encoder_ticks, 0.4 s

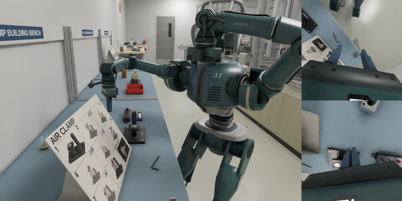R joints 121 71 -117 109 -81 90 53, 412 -362 139, 1 -1 -100, -30 -95 1, 4. L joints 144 36 -103 106 137 -98 68, 329 125 351, 0 0 -100, 0 100 0, 56. Torso joints 337. Base. Camera 977 551 517, -65 -70 -30, -73 68 0
3430,2858,715,3285,1131,3069,2649,4,3687,2453,879,3250,3605,932,2825,56,337,0,0,2048

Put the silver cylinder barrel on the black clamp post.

3339,2815,708,3011,1130,3014,2656,62,3687,2453,879,3249,3605,932,2825,56,337,0,0,2048
